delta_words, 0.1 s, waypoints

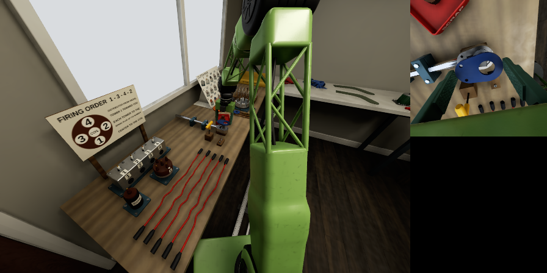R 122 502 761, 1 100 0, 89 -1 -46, 86. Base. Head -4 40. Camera 605, 0 64 77, 100 0 0

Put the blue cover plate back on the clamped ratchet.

R left 4 down 12 away 6 tipaway 1 close 10 B500500500 E502500
